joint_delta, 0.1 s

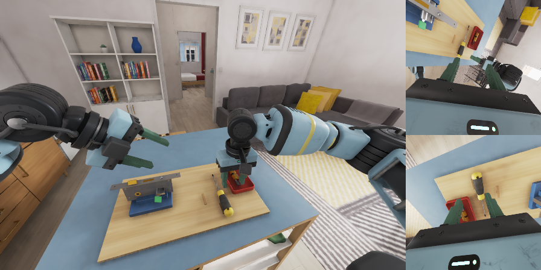R joints 119 48 -86 112 96 -96 69, 460 -216 145, -3 -1 -100, 8 100 -1, 51. L joints 117 35 -68 110 -83 63 -91, 488 4 296, 20 -71 -68, 14 -66 73, 60. Torso joints 415. Base. Camera 196 -27 506, 82 -26 -51, -30 -95 0

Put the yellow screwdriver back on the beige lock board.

R513509512507519482502500 B500500500
